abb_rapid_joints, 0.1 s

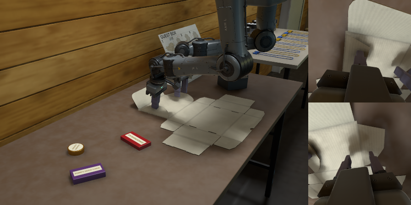R joints -6 3 -37 94 10 -87 26, 323 -40 40, 0 1 -100, 1 -100 -1, 56. L joints -17 -2 -11 99 0 -72 10, 355 132 23, 17 -12 -98, 0 -99 12, 0. Torso joints 574. Base. Camera -396 1234 611, 52 -76 -39, -82 -57 1
T_ROB_R: MoveAbsJ [-6.2,3.1,-36.6,94.2,10.5,-87.1,25.7], vmax, fine, tool0;
T_ROB_R: g_MoveTo 56.2;
T_ROB_L: MoveAbsJ [-16.7,-2.5,-11.2,98.7,0.5,-72.0,9.8], vmax, fine, tool0;
T_ROB_L: g_MoveTo 0.0;
Set_torso [574.0];
Set_base [0.0,0.0,0.0];

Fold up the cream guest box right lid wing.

T_ROB_R: MoveAbsJ [-8.1,3.2,-30.1,96.2,8.2,-87.3,21.6], vmax, fine, tool0;
T_ROB_R: g_MoveTo 23.4;
T_ROB_L: MoveAbsJ [-16.6,-2.3,-11.4,98.1,0.6,-71.3,9.9], vmax, fine, tool0;
T_ROB_L: g_MoveTo 0.4;
Set_base [0.1,0.0,0.0];
